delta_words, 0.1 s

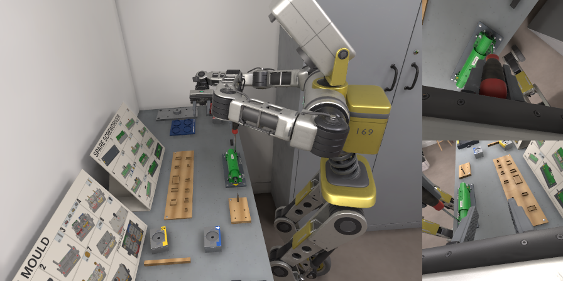R -83 566 1165, -5 47 -88, -100 0 5, 50. L 62 585 1074, 0 100 0, 93 0 37, 29. Base. Camera 758, -4 52 85, 100 7 0

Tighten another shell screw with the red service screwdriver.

R right 0 L ccw 2 close 7 B500500500
